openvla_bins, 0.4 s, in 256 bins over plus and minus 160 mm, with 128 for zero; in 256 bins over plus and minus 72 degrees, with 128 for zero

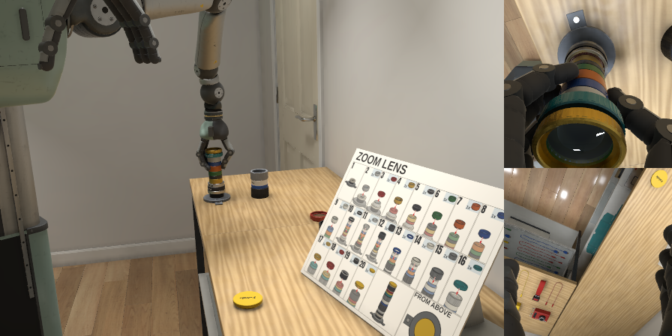R -214 -158 736, 4 97 24, 77 -19 61, 126, tips 0 -75 145, 23 74 147, 0 74 147, -23 74 147. L -117 -12 1700, 3 97 24, 99 1 -16, 37, tips 0 24 144, 23 -17 145, 0 -30 147, -23 -20 145. Base. Camera 1363, -5 -97 -24

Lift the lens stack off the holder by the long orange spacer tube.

128 128 128 128 128 128 255 128 128 128 128 128 128 128 128 128 128 128 128 129 127 127 128 128 128 44 128 128 128 128 128 128 128 128 128 128 128 128 128 128 128
